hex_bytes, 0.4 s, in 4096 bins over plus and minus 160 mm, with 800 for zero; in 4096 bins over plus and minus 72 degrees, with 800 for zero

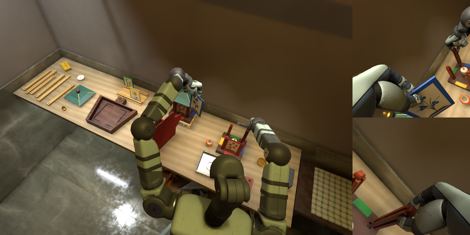R 467 1019 715, -2 100 2, 45 -1 89, 7, tips 13 24 104, 13 52 105, 6 37 59, -8 35 52. L 131 773 731, 17 98 -14, -72 2 -69, 0, tips 12 -33 104, 14 -46 105, 6 -36 59, -8 -34 53. Base. Camera 1204, 3 79 61, 100 -3 0

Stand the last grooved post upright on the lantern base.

7F88038B77E57FA826FFF800800800800800800800800800800800800800800800800800800FFF800800800800800800800800800800800800800800800
